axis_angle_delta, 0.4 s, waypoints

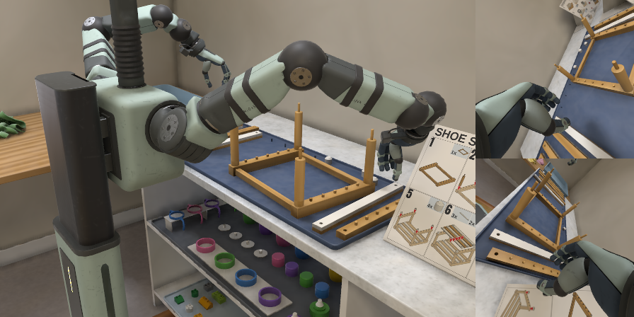R 464 -452 176, 0 0 -100, 44 90 0, 42, tips 13 12 104, 18 66 106, 4 67 105, -10 67 102. L 444 216 265, 4 -3 -100, -88 47 -4, 32, tips 13 -19 104, 17 -62 105, 3 -64 105, -10 -65 102. Base. Camera -428 -1072 634, 55 75 -38, 80 -60 -2

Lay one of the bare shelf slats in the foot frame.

right position: 0.0 0.0 0.0; gripper: 4.2; thumb: 0.0 0.0 0.0; index: 0.0 0.0 0.0; middle: 0.0 0.0 0.0; ring: 0.0 0.0 0.0
left position: 2.2 8.1 0.0; rotation: -0.03 -0.01 1.00 25.9; gripper: 3.7; thumb: 0.0 0.5 0.0; index: 0.0 -0.2 0.0; middle: 0.0 0.0 0.0; ring: 0.0 0.0 0.0
base: 0.0 0.0 0.0
